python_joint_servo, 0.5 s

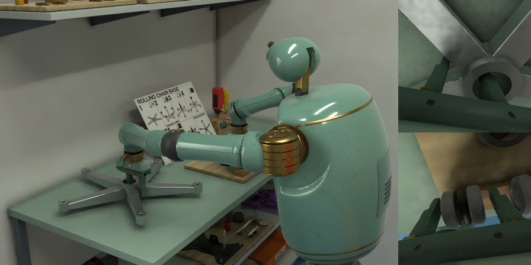R joints 99 62 -93 125 115 -102 102, 440 -260 61, 0 0 -100, -13 -99 0, 74. L joints 100 1 -99 34 -113 97 83, 676 84 32, -1 -2 -100, 98 -18 -1, 46. Torso joints 199. Base. Camera -261 1361 750, 45 -84 -31, -88 -47 -2
right.servo_j([1.733, 1.079, -1.621, 2.176, 2.012, -1.787, 1.787])
right.gripper.move(0.074)
left.servo_j([1.745, 0.020, -1.730, 0.598, -1.979, 1.686, 1.453])
left.gripper.move(0.046)
torso.move(0.199)
base.move(0.000, 0.000, 0.000)

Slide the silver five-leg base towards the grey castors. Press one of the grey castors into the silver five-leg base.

right.servo_j([1.731, 1.079, -1.621, 2.175, 2.010, -1.785, 1.786])
right.gripper.move(0.019)
left.servo_j([1.744, 0.015, -1.731, 0.587, -1.978, 1.687, 1.447])
left.gripper.move(0.001)
